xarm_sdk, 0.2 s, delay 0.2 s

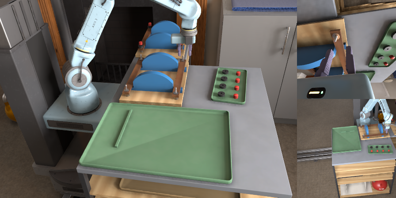R 540 168 93, 0 1 -100, 99 11 0, 34. Base. Camera 638 -971 654, -21 79 -58, 98 21 -6
arm.set_servo_cartesian([539.8, 167.5, 92.6, -180.0, -0.5, 96.0])
arm.set_gripper_position(407)
base.move(0.0, 0.0, 0.0)

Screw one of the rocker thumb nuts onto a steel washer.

arm.set_servo_cartesian([600.3, 97.7, 77.3, -179.9, -0.6, 117.5])
base.move(0.0, -0.1, 0.0)
